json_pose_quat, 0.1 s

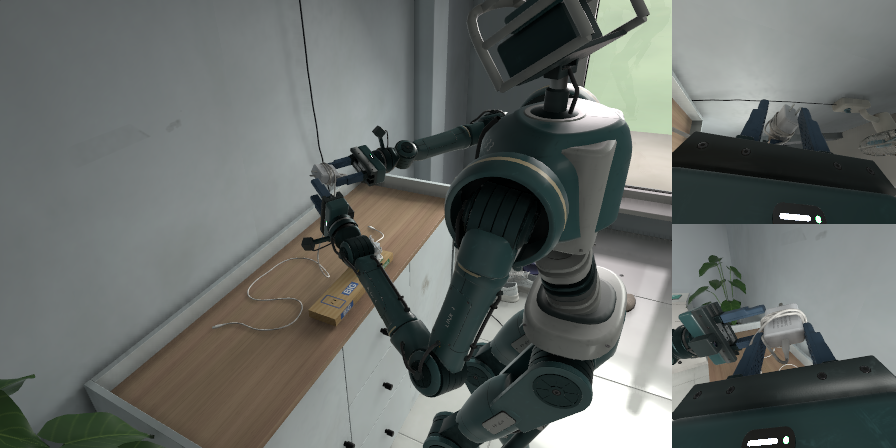R 525 -22 309, 53 85 -1, 81 -50 29, 52. L 529 55 296, 81 -49 31, -27 16 95, 42. Base. Camera -104 895 809, 49 -71 -50, -84 -53 -8
{"right": {"position": [0.525, -0.022, 0.309], "rotation": [0.249, -0.562, -0.433, -0.660], "gripper": 0.052}, "left": {"position": [0.529, 0.055, 0.296], "rotation": [0.706, 0.511, 0.289, 0.397], "gripper": 0.042}, "base": [0.000, 0.000, 0.000]}

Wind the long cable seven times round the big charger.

{"right": {"position": [0.525, -0.022, 0.310], "rotation": [0.249, -0.561, -0.433, -0.660], "gripper": 0.044}, "left": {"position": [0.535, 0.048, 0.310], "rotation": [0.671, 0.532, 0.243, 0.456], "gripper": 0.028}}
